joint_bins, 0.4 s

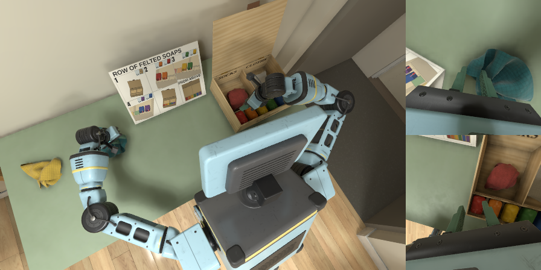R joints 144 59 -87 119 106 -89 38, 456 -232 1029, 19 17 -97, 43 -90 -7, 40. L joints 113 50 -79 69 -77 83 23, 622 343 854, 5 -36 -93, -10 93 -36, 31. Torso joints 342. Base. Camera 225 214 1868, 22 -23 -95, -48 -87 10

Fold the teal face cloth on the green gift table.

128 128 128 128 128 128 128 94 139 117 112 137 96 138 151 71 128 128 128 128
